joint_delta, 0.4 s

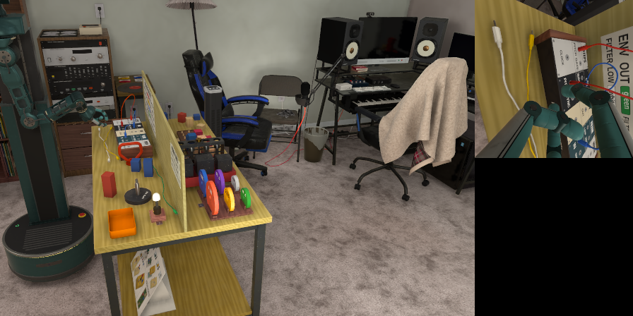R joints -86 1 117 39 -108 30, -4 407 918, -26 71 -65, 60 65 46, 32, tips 0 29 106, 19 11 153, -19 11 152. Torso joints 713. Base. Camera 2300 407 1792, -84 31 -45, 33 94 3

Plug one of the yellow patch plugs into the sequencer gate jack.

R502496473585564645499t500500500i500500500m500500500 B500500500
